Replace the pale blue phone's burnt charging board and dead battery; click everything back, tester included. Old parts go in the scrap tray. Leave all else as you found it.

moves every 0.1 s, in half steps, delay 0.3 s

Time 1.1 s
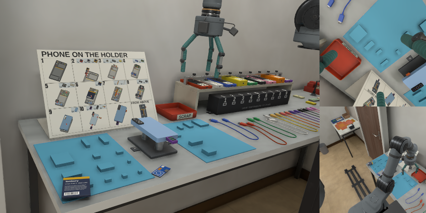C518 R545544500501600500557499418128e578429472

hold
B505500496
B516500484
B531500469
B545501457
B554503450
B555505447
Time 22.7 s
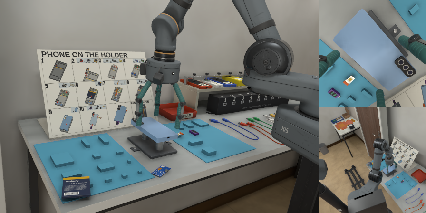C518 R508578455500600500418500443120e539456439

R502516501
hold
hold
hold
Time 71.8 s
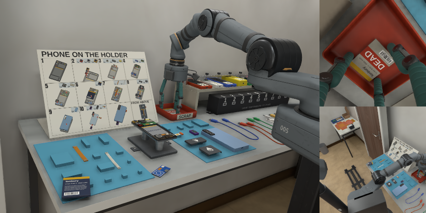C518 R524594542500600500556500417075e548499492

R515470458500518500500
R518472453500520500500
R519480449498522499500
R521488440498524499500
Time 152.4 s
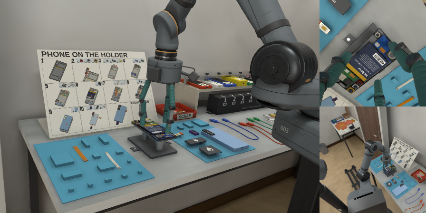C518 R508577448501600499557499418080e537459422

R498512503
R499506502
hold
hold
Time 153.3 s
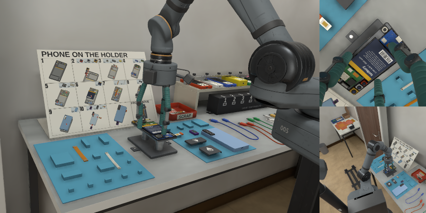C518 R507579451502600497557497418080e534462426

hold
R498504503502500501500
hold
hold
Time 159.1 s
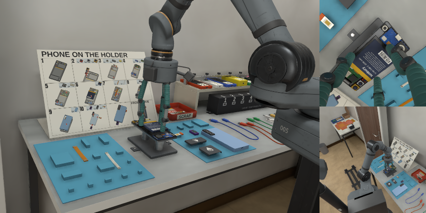C518 R507576451500600500557500418070e536460423

hold
hold
hold
hold
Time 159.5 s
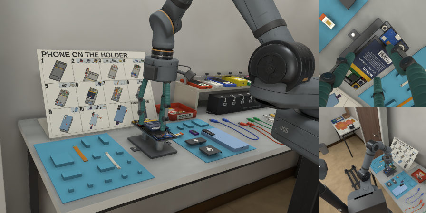C518 R507576451500600500557500418070e536460423

hold
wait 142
R504506498498500496500
R508512496497500490500
R506516499
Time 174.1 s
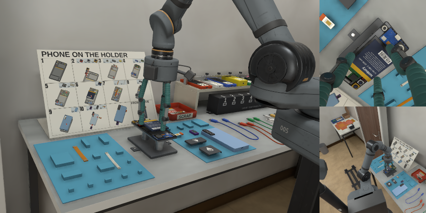C518 R507576451500600500557500418070e536460423

R501514498500500497500
R498506503
R496502505
R496504505503500502500
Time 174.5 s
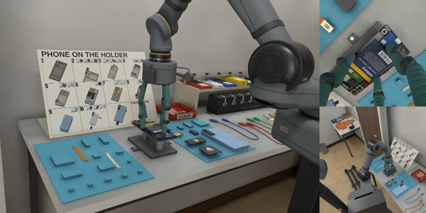C518 R508579451505600499556496417070e534462425

R497504500505500504500
R494504498505500504500
R491504495
R492504497496498505500
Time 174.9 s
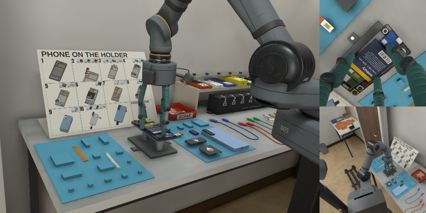C518 R508579451503600501556499417070e534462424

R492506497494498508500
hold
R494506498496500505510
R494508498498500503507
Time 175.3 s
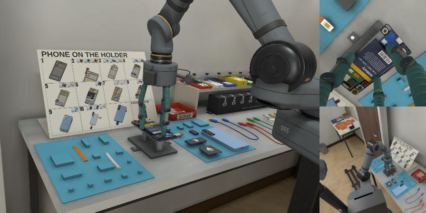C518 R508579451501600500556500417070e535461424

R498506499
hold
hold
R500496497
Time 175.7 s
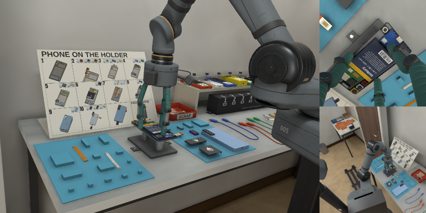C518 R507580451500600499557499418077e535461425

R500490497
R498484499
R500486500
R500492500
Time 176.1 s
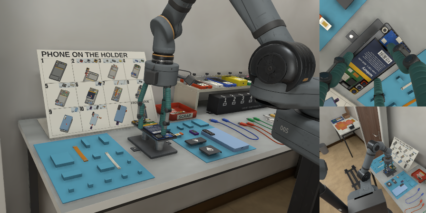C518 R507578450499600499556500417077e536461424

hold
hold
hold
R499500504500500500460
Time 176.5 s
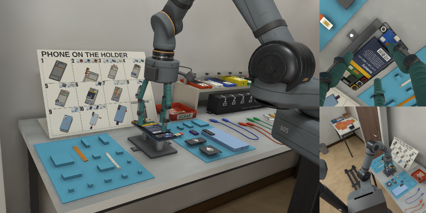C518 R507577450499600499556500417077e536460423

R498502509501500498460
R498508506501500498460
R499516502500500500460
R500520500502500501465
R500522500
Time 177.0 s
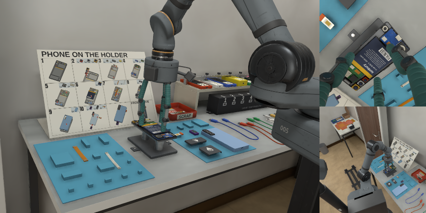C518 R507578451500600499556500417064e536460424

R499528502
R496536505500498500500
R494538505
R494536505
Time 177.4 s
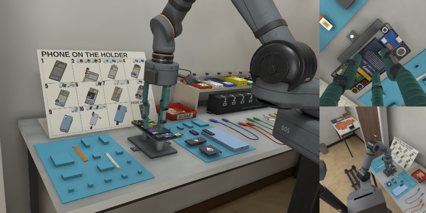C518 R507579451500600500556500417039e535461425

R494522505
R494506505502500501496
R495490504
R496476502
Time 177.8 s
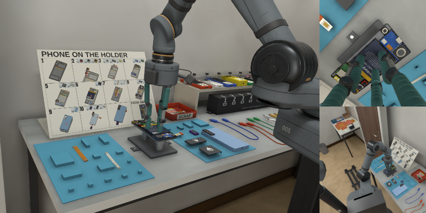C518 R507579451501600499557499418030e535461425

R501476498
hold
hold
R499502502
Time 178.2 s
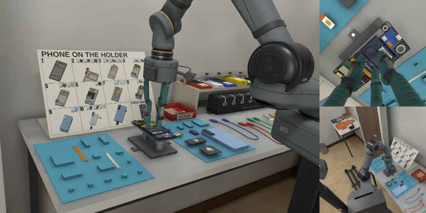C518 R507575451500600500556500417028e537459423

hold
R502500494500500500508
R505500481
R510500465
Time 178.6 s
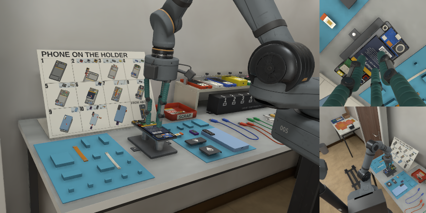C518 R507575451500600500556500417028e537459423

R516502447
R519504436
R515508441
R512512459
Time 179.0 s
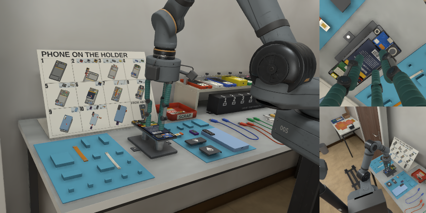C518 R510576442500600500557500418036e538457418

R506516479
R501516496
R500510500
hold
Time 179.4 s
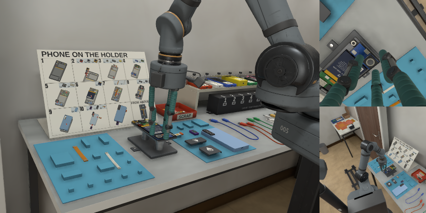C518 R512578435500600501556501417036e539456412

hold
R500500500500500500491
hold
hold
hold
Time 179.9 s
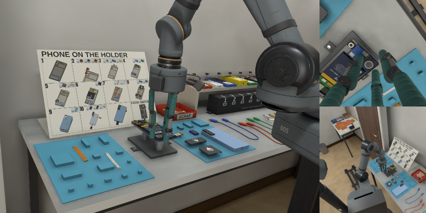C518 R512579435500600500556500417035e538457413

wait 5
R500500503
hold
hold
hold
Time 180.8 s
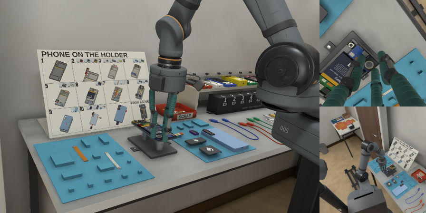C518 R512579435500600500556500417029e538457413

R500498500
R500492500
R500484500
R500480500
R501478498
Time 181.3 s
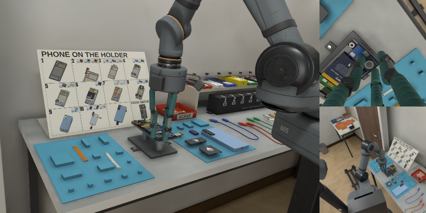C518 R512578435500600500556500417029e539457413

R498480499
R500488500
R500496500
hold
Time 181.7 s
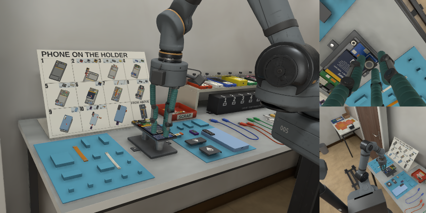C518 R512574435500600500556501417029e541455411

hold
R500510500
R502518501
R502520501
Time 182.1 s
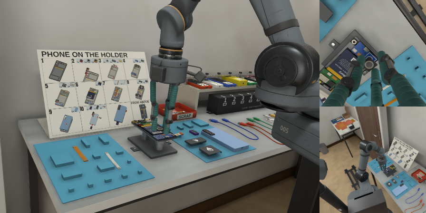C518 R512573435500600500556501417029e542454411

R500520500
R500516500498502499500
R500510500
R500504500500500500500
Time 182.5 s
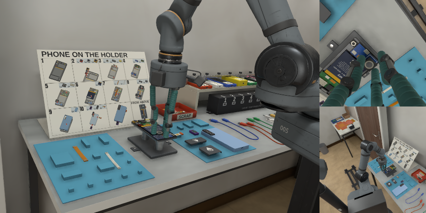C518 R512578435500600500556500417029e539456413

R500500500502500501506
hold
hold
hold
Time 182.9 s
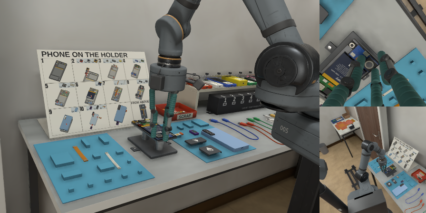C518 R512579435500600500556500417030e539457413

hold
R500490500
R500482500
hold
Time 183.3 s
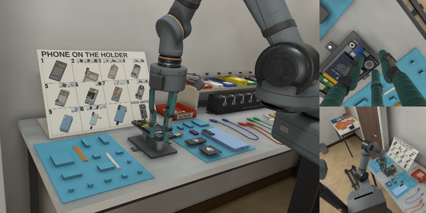C518 R512579435500600500556500417035e539457413

R500496500
R500500500
hold
R500500500498500499465
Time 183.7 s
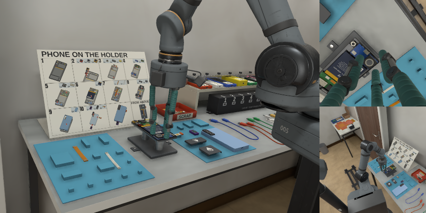C518 R512576435500600500556500417035e540456412

R498502503
R494504508500498500500
R491506511
R494506511
R498510506
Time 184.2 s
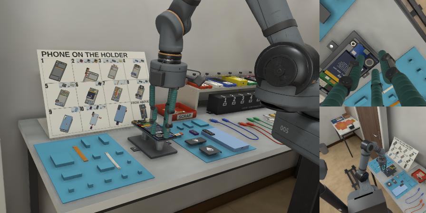C518 R512577435500600500556499417026e539456413

R499514502
R498518499
R500522500
R500528500
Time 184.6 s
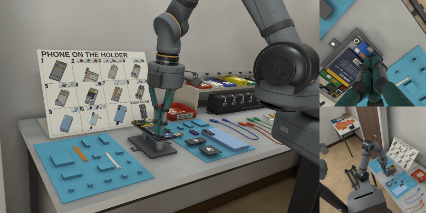C518 R510579437500600500557500418002e537458415

R500536500
R500538500
R500534500
R500522500
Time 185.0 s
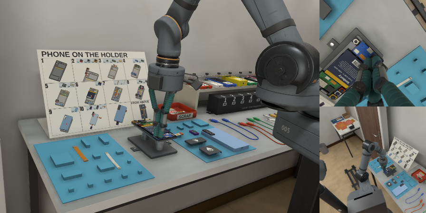C518 R510579437499600500557501418002e537458416

R500506500498500499523
R500492500
R500478500
R500480500
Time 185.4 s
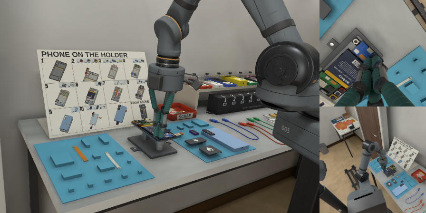C518 R510579437500600500557500417003e537458416

hold
R500500500
hold
R500498500
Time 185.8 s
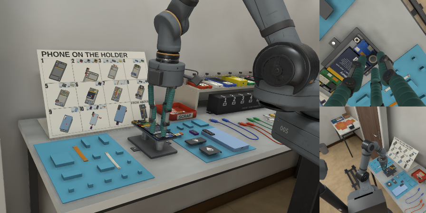C518 R510576437500600499557500418029e539456414

R496496499500504500500
R488496499500510500500
R468500496500526500500
R448506492500542500500
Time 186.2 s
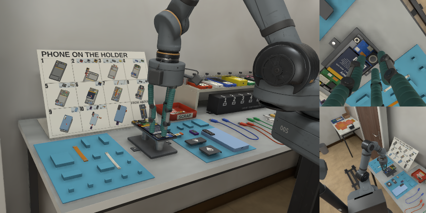C518 R510576437500600499556500417029e539456414

R430512489500556500500
R422518490500562500500
R419522491500566500500
R417524489500568503500
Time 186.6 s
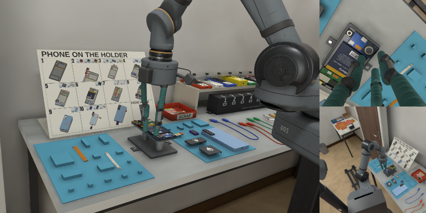C518 R500577436500600500529500404029e533460413

R419524488500568503500
R419524488500566503500
R420524489500566503500
R420524489500566503500
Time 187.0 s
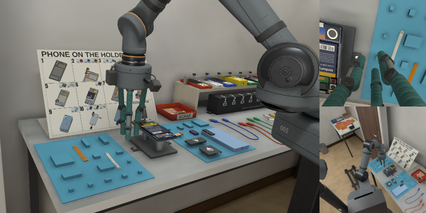C518 R484581433501600500484500401029e521470413

R422524490500564503500
R428522492500560503500
R445518496500544503500
R467510497500528503500
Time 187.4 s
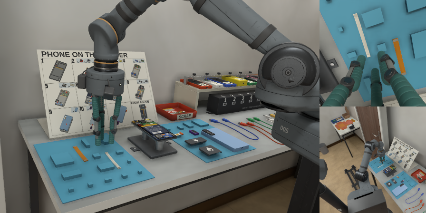C518 R464587430501600500434501425029e510482412

R484504498499514504500
R494500501
hold
R499500502500500500500
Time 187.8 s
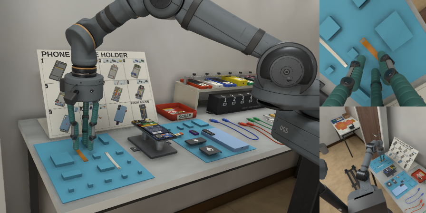C518 R456590429500600500418500443029e506489412

hold
hold
R502510501500498500500
R500518500
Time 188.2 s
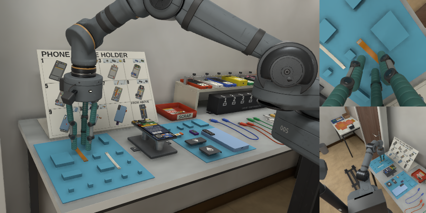C518 R456590429500600500418500443029e506489412

R499520502500498500500
R497518500500498500500
R500516500
R500512500
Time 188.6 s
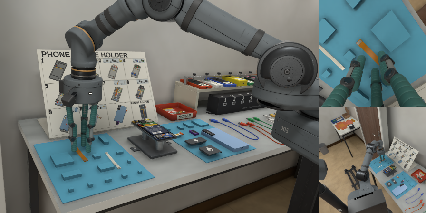C518 R456593429500600500418500442029e505491413

R500506500
hold
R500506500500500500483
hold
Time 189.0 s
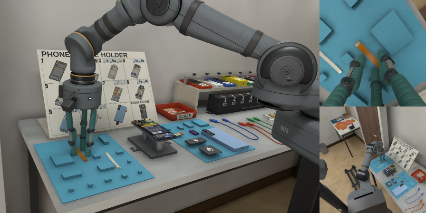C518 R456595429500600500419500442029e504492413

hold
hold
hold
hold
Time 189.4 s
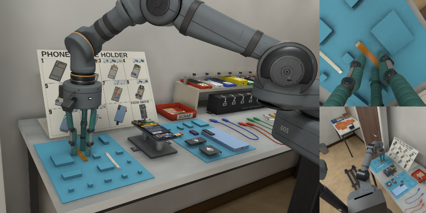C518 R456595429501600500419500442021e504492413

hold
hold
R499492502
R500480503
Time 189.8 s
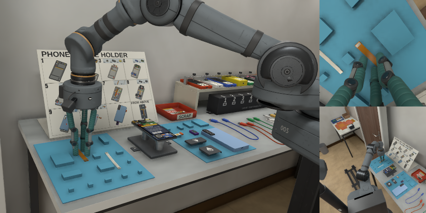C518 R456595429501600500419500442020e504492413

R514474505
R531474512
R556472523
R577470531
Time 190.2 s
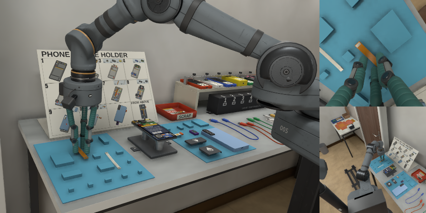C518 R458591430500600500419500442020e506489413

R589468538
R593466539e558452510
R593468539
R595468538
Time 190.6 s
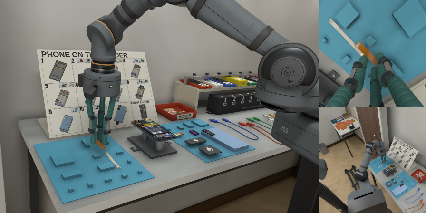C518 R472585437499600500419499442020e516477415

R589472536
R580478534500502497500
R573486533
R564494529
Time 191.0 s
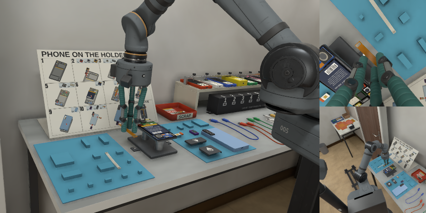C518 R492578445499600500419499442020e529467417

R549500522
R535504514
R517504508501500498500
hold
